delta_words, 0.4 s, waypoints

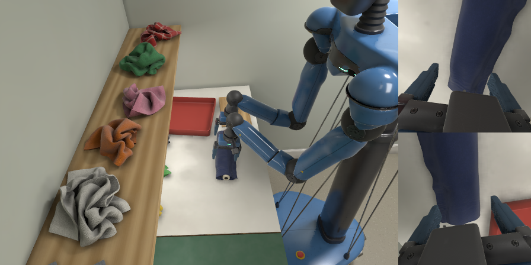R 54 1026 1094, -21 98 0, -98 -21 1, 94. L 39 1025 931, -21 98 0, 98 21 -1, 94. Base. Camera 1855, -5 68 73, 100 8 0

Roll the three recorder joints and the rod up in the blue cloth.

R down 27 tipright 5 L left 1 down 27 tipright 5 B500500500
